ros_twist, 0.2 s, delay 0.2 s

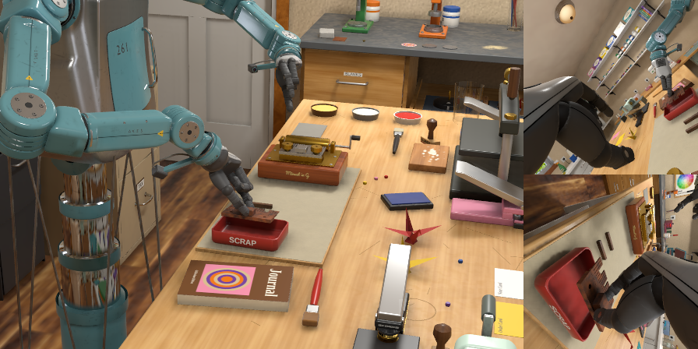R 446 -222 83, 57 -10 -82, 4 99 -9, 8, tips 16 30 124, 16 62 126, 7 45 63. L 446 150 193, 29 -62 -72, -19 70 -68, 35, tips 15 -12 124, 15 -82 125, 6 -43 74. Base. Camera 843 -1717 755, -22 90 -36, 97 25 2

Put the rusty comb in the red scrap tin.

right_twist: {linear: {x: 0.000, y: 0.000, z: 0.000}, angular: {x: 0.00, y: 0.00, z: 0.00}}
right_gripper: {position: 0.000}
right_thumb: {thumb_x: 0.000, thumb_y: 0.000, thumb_z: 0.000}
right_index: {index_x: 0.000, index_y: 0.000, index_z: 0.000}
right_middle: {middle_x: 0.000, middle_y: 0.000, middle_z: 0.000}
left_twist: {linear: {x: 0.017, y: 0.114, z: 0.036}, angular: {x: 0.03, y: -0.20, z: 0.48}}
left_gripper: {position: 0.035}
left_thumb: {thumb_x: 0.000, thumb_y: 0.000, thumb_z: 0.000}
left_index: {index_x: 0.000, index_y: 0.000, index_z: 0.000}
left_middle: {middle_x: 0.000, middle_y: 0.000, middle_z: 0.000}
cmd_vel: {linear: {x: 0.000, y: 0.000}, angular: {z: 0.00}}
